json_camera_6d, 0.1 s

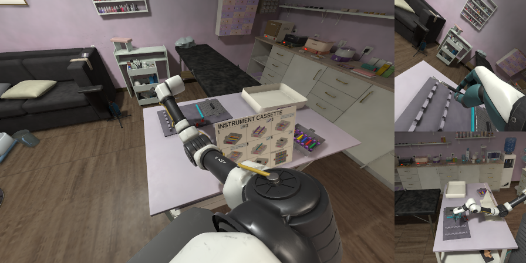R -168 -200 799, -11 47 87, -34 -85 41, 0, tips 15 36 124, 16 56 126, 7 44 66, -10 41 59, -21 40 53. Base. Head -40 45. Camera 624, 2 -69 -73
{"arm": {"position": [-0.168, -0.200, 0.799], "rotation": [-0.934, 0.250, -0.255, -0.339, -0.845, 0.413], "gripper": 0.000, "thumb": [0.015, 0.036, 0.124], "index": [0.016, 0.056, 0.126], "middle": [0.007, 0.044, 0.066], "ring": [-0.010, 0.041, 0.059], "little": [-0.021, 0.040, 0.053]}, "base": [0.000, 0.000, 0.000], "head": [-0.700, 0.787]}

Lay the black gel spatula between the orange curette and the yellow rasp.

{"arm": {"position": [-0.158, -0.241, 0.746], "rotation": [-0.930, 0.252, -0.266, -0.348, -0.836, 0.424], "gripper": 0.000, "thumb": [0.016, 0.043, 0.122], "index": [0.017, 0.049, 0.123], "middle": [0.007, 0.045, 0.064], "ring": [-0.010, 0.041, 0.058], "little": [-0.021, 0.040, 0.053]}, "base": [0.000, 0.000, 0.000], "head": [-0.699, 0.787]}
